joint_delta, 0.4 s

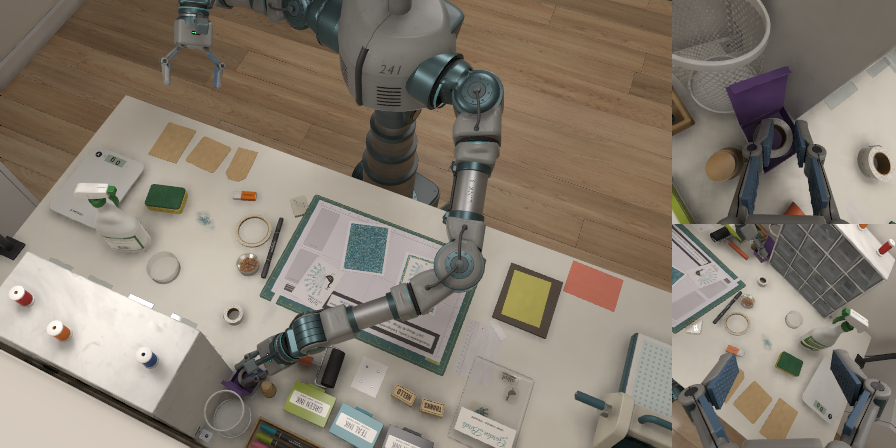R joints 29 72 19 143 -86 85 -9, 379 -273 356, 63 41 -66, 75 -52 41, 96. L joints 74 34 -83 68 -103 31 17, 724 149 37, 59 -43 -68, -38 -89 24, 23. Torso joints 283. Base. Camera 806 540 1298, -34 -33 -88, -64 76 -4

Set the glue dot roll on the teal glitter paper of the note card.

L501495500480562509336494 B500500500
